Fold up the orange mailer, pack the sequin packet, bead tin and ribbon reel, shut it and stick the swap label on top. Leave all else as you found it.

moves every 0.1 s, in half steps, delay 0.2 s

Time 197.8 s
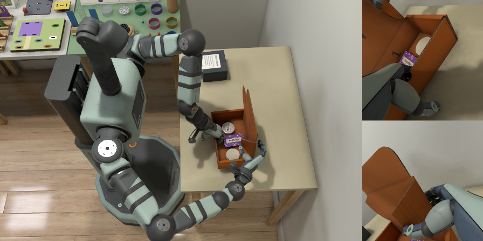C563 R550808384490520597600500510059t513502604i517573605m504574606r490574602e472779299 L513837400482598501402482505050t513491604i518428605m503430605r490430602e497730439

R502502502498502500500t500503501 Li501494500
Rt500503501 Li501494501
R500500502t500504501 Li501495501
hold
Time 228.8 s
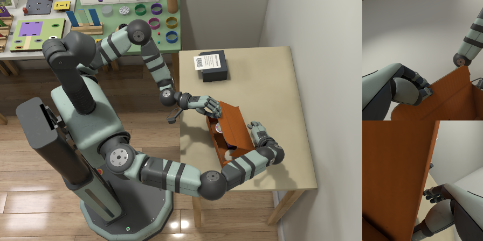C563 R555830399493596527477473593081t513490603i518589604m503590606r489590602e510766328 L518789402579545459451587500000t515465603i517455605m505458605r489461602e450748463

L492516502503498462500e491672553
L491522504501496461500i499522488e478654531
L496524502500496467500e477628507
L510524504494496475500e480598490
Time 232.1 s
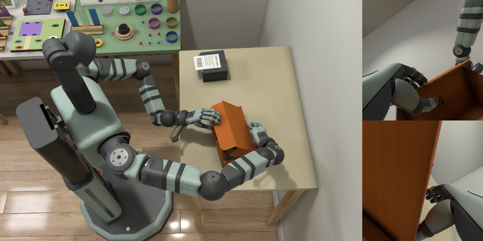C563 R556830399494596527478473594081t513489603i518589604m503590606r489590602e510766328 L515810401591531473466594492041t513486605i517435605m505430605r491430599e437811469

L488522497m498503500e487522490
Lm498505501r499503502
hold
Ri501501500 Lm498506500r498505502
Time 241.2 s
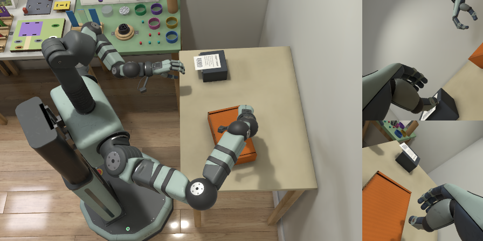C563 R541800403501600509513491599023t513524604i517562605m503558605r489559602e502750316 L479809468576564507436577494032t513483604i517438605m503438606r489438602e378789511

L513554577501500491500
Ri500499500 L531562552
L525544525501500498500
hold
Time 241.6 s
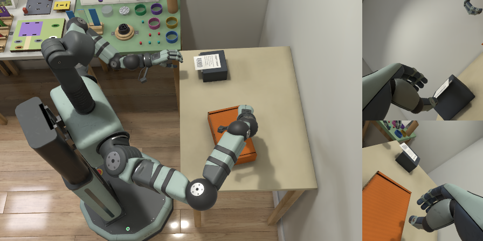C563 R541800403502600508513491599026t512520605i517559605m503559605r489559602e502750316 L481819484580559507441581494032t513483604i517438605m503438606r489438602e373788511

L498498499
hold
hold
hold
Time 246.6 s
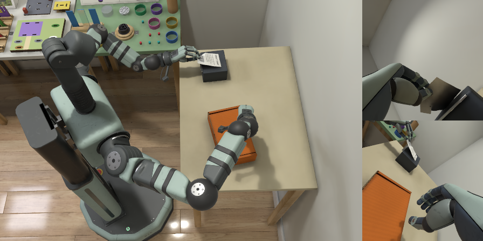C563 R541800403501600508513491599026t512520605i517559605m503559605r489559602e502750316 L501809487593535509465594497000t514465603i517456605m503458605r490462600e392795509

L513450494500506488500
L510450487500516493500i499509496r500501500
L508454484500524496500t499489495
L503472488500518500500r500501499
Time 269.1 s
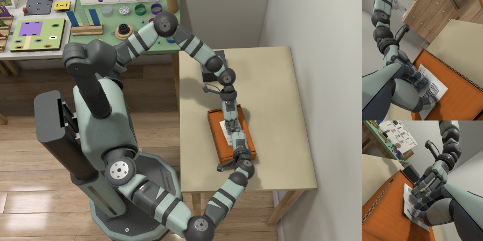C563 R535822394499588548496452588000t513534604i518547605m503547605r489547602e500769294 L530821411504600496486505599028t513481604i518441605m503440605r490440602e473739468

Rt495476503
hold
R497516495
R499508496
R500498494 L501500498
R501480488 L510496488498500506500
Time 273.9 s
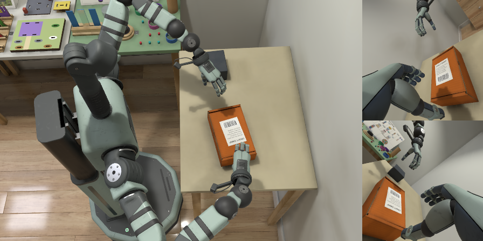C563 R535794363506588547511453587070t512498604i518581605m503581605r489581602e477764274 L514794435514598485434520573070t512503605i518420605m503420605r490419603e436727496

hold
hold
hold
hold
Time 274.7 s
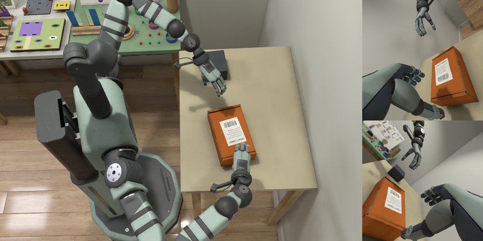C563 R535794363506588547511453587070t512498604i518581605m503581605r489581602e477764274 L514794435514598485434520573070t512503605i518420605m503420605r490419603e436727496

done
